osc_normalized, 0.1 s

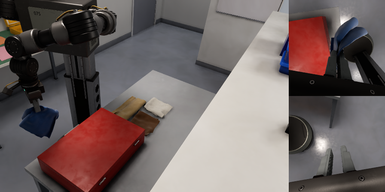R 459 -305 289, 22 41 -88, 97 0 24, 19. L 484 88 298, 0 0 -100, -67 -74 0, 4. Base. Camera 1110 641 941, -79 -12 -60, -20 98 7

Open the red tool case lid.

[0.000, 0.000, 0.000, 0.000, 0.000, 0.000, 0.66, 0.000, 0.000, 0.000, 0.000, 0.000, 0.000, 0.97, 0.021, 0.000, 0.092]
